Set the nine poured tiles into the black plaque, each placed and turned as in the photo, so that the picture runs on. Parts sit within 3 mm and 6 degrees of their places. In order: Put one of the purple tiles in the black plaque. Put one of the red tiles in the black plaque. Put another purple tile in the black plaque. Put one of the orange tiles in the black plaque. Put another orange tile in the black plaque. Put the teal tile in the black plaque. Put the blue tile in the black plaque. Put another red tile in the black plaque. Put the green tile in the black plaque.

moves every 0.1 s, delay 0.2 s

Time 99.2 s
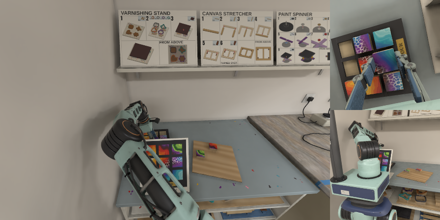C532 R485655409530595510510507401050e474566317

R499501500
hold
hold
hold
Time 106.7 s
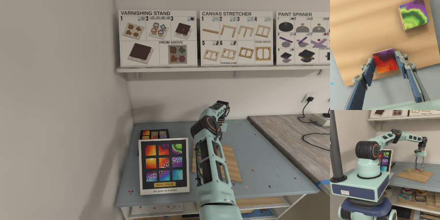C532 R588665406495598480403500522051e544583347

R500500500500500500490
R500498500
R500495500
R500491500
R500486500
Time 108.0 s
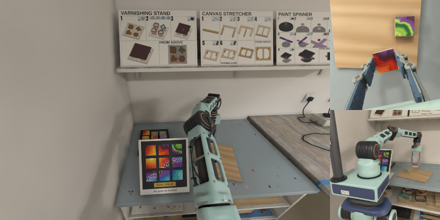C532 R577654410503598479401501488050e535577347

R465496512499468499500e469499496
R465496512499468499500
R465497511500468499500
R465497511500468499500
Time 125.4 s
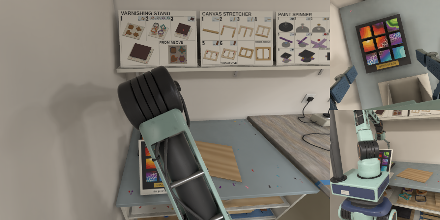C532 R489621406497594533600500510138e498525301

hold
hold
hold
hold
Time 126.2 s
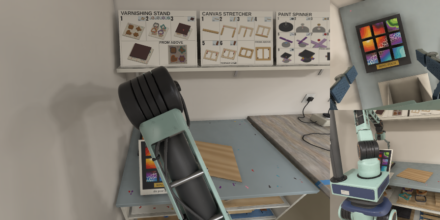C532 R489621406497595532600500510138e499526301

done
